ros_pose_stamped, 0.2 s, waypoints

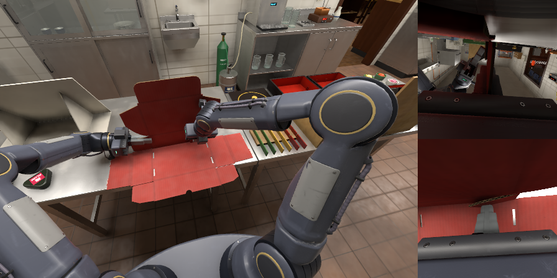R 509 -73 37, 44 17 -88, 3 -98 -18, 0. L 530 110 58, -1 -99 -17, 100 -1 -2, 2. Base. Camera 50 -18 548, 65 -16 -74, -23 -97 0
right_pose: {position: {x: 0.5091, y: -0.0727, z: 0.0370}, orientation: {x: -0.969, y: 0.006, z: -0.228, w: 0.090}}
right_gripper: {position: 0.0000}
left_pose: {position: {x: 0.5302, y: 0.1102, z: 0.0576}, orientation: {x: 0.538, y: 0.544, z: -0.463, w: 0.448}}
left_gripper: {position: 0.0024}
base: {forward: 0.0000, left: 0.0000, turn_left: 0.000}

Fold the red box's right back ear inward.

right_pose: {position: {x: 0.5105, y: -0.0745, z: 0.0374}, orientation: {x: -0.969, y: 0.006, z: -0.228, w: 0.090}}
right_gripper: {position: 0.0004}
left_pose: {position: {x: 0.5295, y: 0.1096, z: 0.0568}, orientation: {x: 0.541, y: 0.542, z: -0.464, w: 0.446}}
left_gripper: {position: 0.0001}
